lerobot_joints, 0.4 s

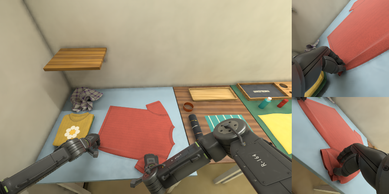R joints 64 10 -130 107 10 -78 122, 335 17 14, 3 0 -100, 98 17 3, 25, tips 12 18 105, 18 58 105, 3 55 105, -11 55 102, -24 57 92. L joints -5 53 -31 106 14 -43 46, 412 297 14, 0 0 -100, -100 4 0, 0, tips 13 -32 106, 18 -43 106, 4 -42 106, -10 -38 103, -23 -40 92. Torso joints 836. Base. Camera 131 8 708, 69 6 -72, 9 -100 0
{"right_j1.pos": 63.7, "right_j2.pos": 9.8, "right_j3.pos": -129.8, "right_j4.pos": 107.1, "right_j5.pos": 9.6, "right_j6.pos": -78.5, "right_j7.pos": 121.6, "right_grip.pos": 31, "right_thumb_x.pos": 11.8, "right_thumb_y.pos": 18.3, "right_thumb_z.pos": 104.6, "right_index_x.pos": 18.0, "right_index_y.pos": 57.8, "right_index_z.pos": 105.0, "right_middle_x.pos": 3.2, "right_middle_y.pos": 54.7, "right_middle_z.pos": 105.1, "right_ring_x.pos": -10.8, "right_ring_y.pos": 55.0, "right_ring_z.pos": 101.9, "right_little_x.pos": -23.6, "right_little_y.pos": 56.8, "right_little_z.pos": 91.9, "left_j1.pos": -4.8, "left_j2.pos": 53.0, "left_j3.pos": -31.5, "left_j4.pos": 106.4, "left_j5.pos": 14.4, "left_j6.pos": -43.1, "left_j7.pos": 46.5, "left_grip.pos": 0, "left_thumb_x.pos": 12.9, "left_thumb_y.pos": -31.9, "left_thumb_z.pos": 105.5, "left_index_x.pos": 17.5, "left_index_y.pos": -43.0, "left_index_z.pos": 105.8, "left_middle_x.pos": 4.4, "left_middle_y.pos": -42.3, "left_middle_z.pos": 105.5, "left_ring_x.pos": -10.5, "left_ring_y.pos": -38.0, "left_ring_z.pos": 102.5, "left_little_x.pos": -22.7, "left_little_y.pos": -39.8, "left_little_z.pos": 92.1, "t1.pos": 836.2, "forward.pos": 0.0, "left.pos": 0.0, "turn_left.pos": 0.0}

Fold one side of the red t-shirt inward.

{"right_j1.pos": 61.1, "right_j2.pos": 11.6, "right_j3.pos": -126.6, "right_j4.pos": 105.2, "right_j5.pos": 7.9, "right_j6.pos": -77.6, "right_j7.pos": 117.8, "right_grip.pos": 13, "right_thumb_x.pos": 13.0, "right_thumb_y.pos": 25.9, "right_thumb_z.pos": 104.7, "right_index_x.pos": 18.0, "right_index_y.pos": 49.6, "right_index_z.pos": 105.5, "right_middle_x.pos": 3.2, "right_middle_y.pos": 46.7, "right_middle_z.pos": 105.1, "right_ring_x.pos": -10.8, "right_ring_y.pos": 46.9, "right_ring_z.pos": 101.9, "right_little_x.pos": -22.7, "right_little_y.pos": 46.9, "right_little_z.pos": 92.0, "left_j1.pos": -4.7, "left_j2.pos": 52.8, "left_j3.pos": -31.7, "left_j4.pos": 105.7, "left_j5.pos": 14.4, "left_j6.pos": -42.8, "left_j7.pos": 46.4, "left_grip.pos": 0, "left_thumb_x.pos": 18.9, "left_thumb_y.pos": -75.6, "left_thumb_z.pos": 76.8, "left_index_x.pos": 15.4, "left_index_y.pos": -19.4, "left_index_z.pos": 92.6, "left_middle_x.pos": 4.1, "left_middle_y.pos": -30.1, "left_middle_z.pos": 98.1, "left_ring_x.pos": -10.5, "left_ring_y.pos": -38.7, "left_ring_z.pos": 102.5, "left_little_x.pos": -22.6, "left_little_y.pos": -39.8, "left_little_z.pos": 92.1, "t1.pos": 836.6, "forward.pos": 0.0, "left.pos": 0.0, "turn_left.pos": 0.0}
